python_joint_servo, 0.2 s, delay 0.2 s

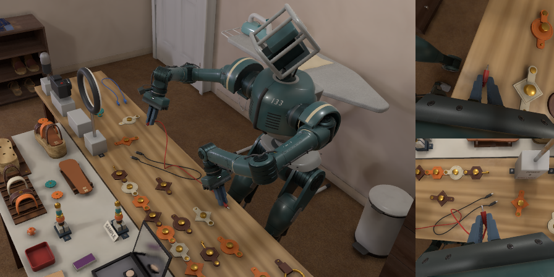R joints 34 67 -17 119 73 -95 21, 438 -344 173, 36 9 -93, 25 -97 1, 10. L joints 86 10 -111 99 -95 99 7, 362 85 15, -5 49 -87, 99 11 1, 12. Torso joints 359. Base. Camera 1177 1016 1211, -50 -64 -59, -81 58 5
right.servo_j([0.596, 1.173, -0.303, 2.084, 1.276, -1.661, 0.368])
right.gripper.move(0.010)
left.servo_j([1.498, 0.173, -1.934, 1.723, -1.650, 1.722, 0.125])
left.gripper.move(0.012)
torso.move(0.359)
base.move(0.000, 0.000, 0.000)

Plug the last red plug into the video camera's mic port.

right.servo_j([0.632, 1.146, -0.324, 2.086, 1.265, -1.689, 0.385])
right.gripper.move(0.000)
left.servo_j([1.509, 0.181, -1.929, 1.728, -1.647, 1.728, 0.123])
left.gripper.move(0.000)
